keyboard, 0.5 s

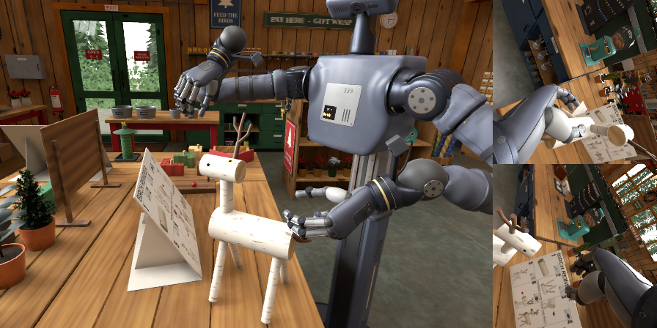R -129 125 764, -25 97 7, -54 -8 -84, 30, tips 15 26 124, 21 70 125, 4 72 125, -13 71 122, -28 73 110. L 104 257 501, -78 16 61, 45 -54 71, 38, tips 15 -21 124, 24 -74 125, 6 -74 125, -10 -40 66, -22 -40 60. Base. Camera 562, 1 33 94, 100 -2 0

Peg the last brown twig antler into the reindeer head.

R> a84 f21 w94 i6 e17 l5 z2 thumb 0 -5 1 index 0 3 1 middle 0 0 1 L> x1
